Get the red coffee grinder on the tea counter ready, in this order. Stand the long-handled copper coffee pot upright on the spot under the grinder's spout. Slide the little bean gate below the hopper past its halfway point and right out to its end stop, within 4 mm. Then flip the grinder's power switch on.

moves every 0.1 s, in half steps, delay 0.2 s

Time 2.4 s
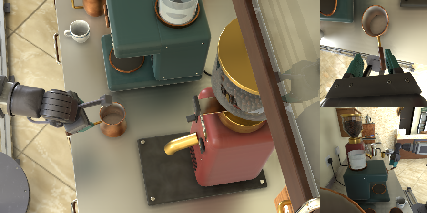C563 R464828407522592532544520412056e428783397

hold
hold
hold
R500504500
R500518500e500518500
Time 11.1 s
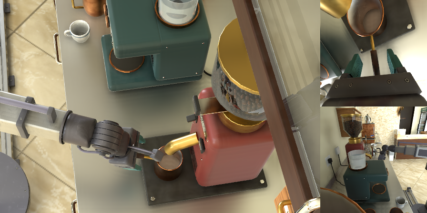C563 R501836384537592514488520403064e459791383

R500442500e496454499
R500442500e496454499
R500442500e498454499
R500442500e500454500
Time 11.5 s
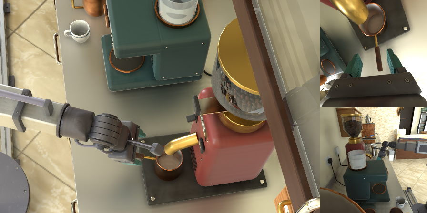C563 R501826384538591515489520403064e458781383

R500444500e500454500
R500446500e500454500
R500444500e500454500
R500444500e500454500
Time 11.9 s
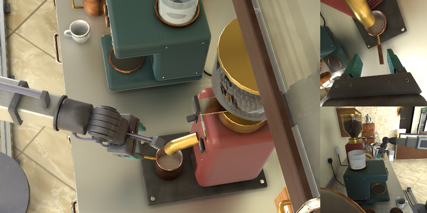C563 R501816384538591515489520403064e458771383

R500444500e500454500
R500444500e500454500
R500442500e498454499
R500442500e498454499
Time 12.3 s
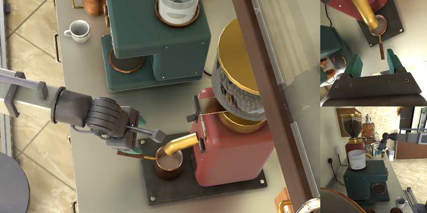C563 R501806384538591515489520403064e458761383

R500442500e500454500
R500444500e500454500
R500442500e500454500
R500442500e500454500
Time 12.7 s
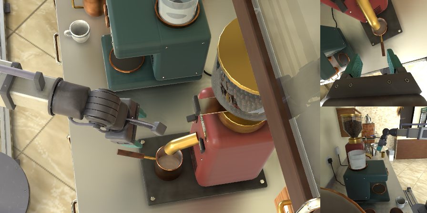C563 R501796384538591515489521403064e458751383

R500444500e500454500
R500442500e500454500
R502444501e500454500
R500444500e500454500
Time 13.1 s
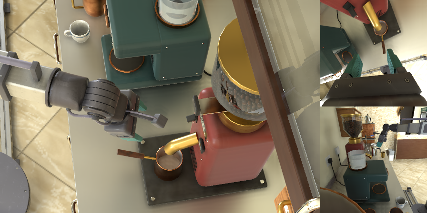C563 R501786384538591515489520403064e458741383

R500446500e500454500
R500452500e502454501
R500460500e506458502
R500474500e504472501
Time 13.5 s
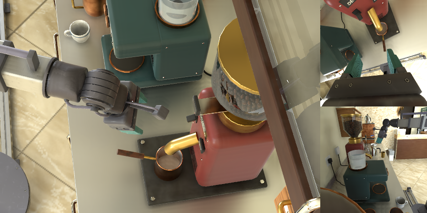C563 R501776384538591515489520403064e458731383

R500486500e502486501
hold
hold
hold
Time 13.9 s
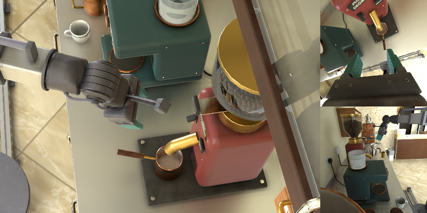C563 R501770384537592514488520403064e458725383

R506500500498498499500
R517500500495494496500
R533498497492488493500
R547494494489484489500
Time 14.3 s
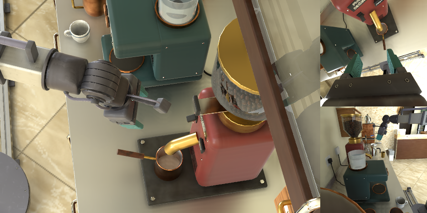C563 R501770384537592514489519403064e459725383

R560492495486480486500
R568490496483478483500
R570492496483478483500
R567492498486480486500
